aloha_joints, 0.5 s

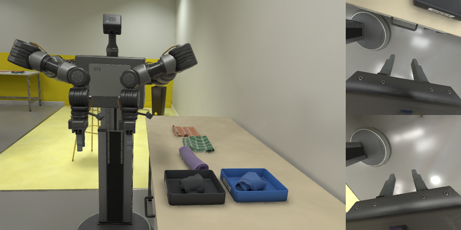R joints 105 8 -111 104 -68 10 -90, 475 -65 983, 0 0 -100, 100 8 0, 45. L joints 108 17 -116 115 -65 7 99, 459 134 983, 0 0 -100, 100 8 0, 45. Torso joints 775. Base. Camera 1609 237 1385, -97 7 -22, 6 100 5
[1.884, 0.305, -2.025, 2.002, -1.127, 0.126, 1.736, 0.41, 1.824, 0.145, -1.931, 1.816, -1.195, 0.169, -1.564, 0.41, 0.775, 0.000, 0.000, 0.000]

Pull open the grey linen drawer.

[1.886, 0.309, -2.024, 2.008, -1.127, 0.124, 1.737, 0.41, 1.826, 0.142, -1.930, 1.819, -1.197, 0.169, -1.559, 0.41, 0.775, -0.033, 0.000, 0.013]
